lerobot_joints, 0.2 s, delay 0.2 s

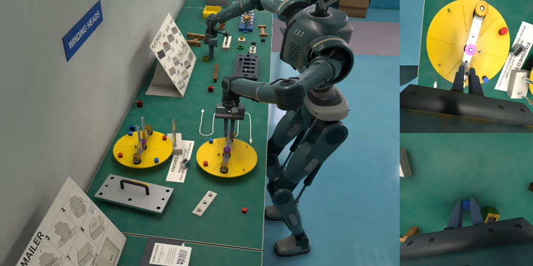R joints 75 76 -110 57 -72 59 -26, 373 -644 15, 0 0 -100, -5 100 0, 17. L joints 97 50 -114 115 -100 80 -36, 410 244 120, 4 18 -98, 98 -22 1, 10. Torso joints 427. Base. Camera 650 1567 1135, -8 -79 -60, -100 10 0
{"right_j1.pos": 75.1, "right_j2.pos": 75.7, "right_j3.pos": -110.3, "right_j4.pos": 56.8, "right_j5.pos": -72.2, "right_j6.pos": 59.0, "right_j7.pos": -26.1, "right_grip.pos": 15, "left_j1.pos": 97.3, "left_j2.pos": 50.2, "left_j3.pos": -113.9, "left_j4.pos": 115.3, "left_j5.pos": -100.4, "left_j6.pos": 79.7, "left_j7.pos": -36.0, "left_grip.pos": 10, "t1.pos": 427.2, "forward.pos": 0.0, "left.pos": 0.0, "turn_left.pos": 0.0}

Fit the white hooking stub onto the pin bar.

{"right_j1.pos": 83.5, "right_j2.pos": 81.6, "right_j3.pos": -107.1, "right_j4.pos": 65.2, "right_j5.pos": -80.0, "right_j6.pos": 68.3, "right_j7.pos": -22.1, "right_grip.pos": 0, "left_j1.pos": 97.3, "left_j2.pos": 50.2, "left_j3.pos": -113.9, "left_j4.pos": 115.3, "left_j5.pos": -100.4, "left_j6.pos": 79.7, "left_j7.pos": -36.1, "left_grip.pos": 0, "t1.pos": 427.2, "forward.pos": -0.1, "left.pos": 0.1, "turn_left.pos": 0.0}
